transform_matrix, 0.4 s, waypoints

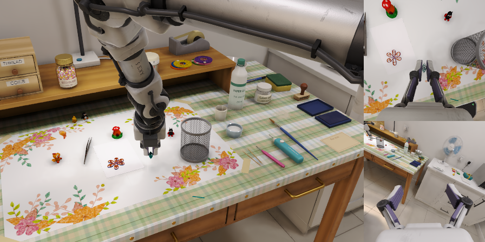R 617 -357 257, 50 85 -17, 83 -41 38, 96. L 427 684 58, 37 16 -92, 42 -91 1, 10. Camera -208 397 589, 80 26 -54, 32 -95 3
right matrix: -0.257 0.830 0.496 0.617 0.326 -0.408 0.853 -0.357 0.910 0.380 -0.166 0.257; gripper: 0.096
left matrix: 0.829 0.421 0.368 0.427 0.389 -0.907 0.162 0.684 0.402 0.009 -0.916 0.058; gripper: 0.010

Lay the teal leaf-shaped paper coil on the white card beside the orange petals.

right matrix: -0.257 0.829 0.496 0.617 0.326 -0.409 0.852 -0.357 0.910 0.380 -0.165 0.257
left matrix: 0.802 0.412 0.433 0.449 0.367 -0.911 0.188 0.747 0.472 0.008 -0.882 0.058; gripper: 0.007
